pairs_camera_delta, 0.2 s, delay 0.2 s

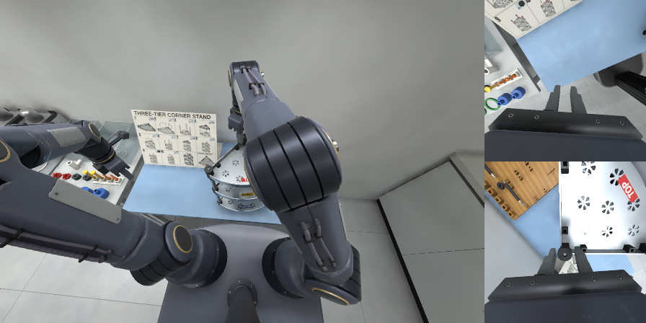R 6 -92 597, 0 55 83, -56 69 -46, 36. L -446 51 629, 0 55 84, 82 48 -31, 20. Base. Camera 785, 0 -55 -84

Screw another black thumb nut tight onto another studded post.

R: position x=+0 y=+0 z=+0 rotation rx=-0.1 ry=-10.2 rz=-15.1 grip=+5 | L: position x=+0 y=+0 z=+0 rotation rx=+0.0 ry=+0.1 rz=+0.1 | base forward=+0 left=+0 turn_left=+0.0
